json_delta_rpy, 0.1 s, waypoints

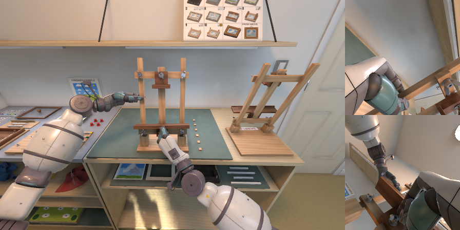R 760 47 993, 97 25 -2, -10 46 88, 0, tips 30 54 100, 26 60 154, 9 55 93. L 869 160 1123, 0 -100 0, -96 0 26, 1, tips 22 -44 153, 24 -74 155, 9 -56 78. Base. Head 0 30. Camera 234 0 1393, 87 0 -50, 0 -100 0

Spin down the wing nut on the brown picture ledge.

{"right": {"position": {"x": 0.8, "y": -7.2, "z": -0.8}, "rotation": {"roll": -0.5, "pitch": 0.1, "yaw": -0.5}, "thumb": {"thumb_x": 0.9, "thumb_y": 1.2, "thumb_z": 0.2}, "index": {"index_x": -0.7, "index_y": 0.7, "index_z": -0.4}, "middle": {"middle_x": 0.4, "middle_y": -0.1, "middle_z": 0.1}}, "left": {"position": {"x": -0.1, "y": 0.6, "z": 0.0}, "rotation": {"roll": 0.4, "pitch": -0.1, "yaw": 0.1}, "grip": 0.00, "thumb": {"thumb_x": 2.1, "thumb_y": -22.8, "thumb_z": -8.0}, "index": {"index_x": 4.4, "index_y": 22.8, "index_z": -8.0}, "middle": {"middle_x": 0.0, "middle_y": 0.0, "middle_z": -0.1}}, "base": {"forward": 0.3, "left": 0.2, "turn_left": 0.0}, "head": {"pan": -0.4, "tilt": 0.3}}
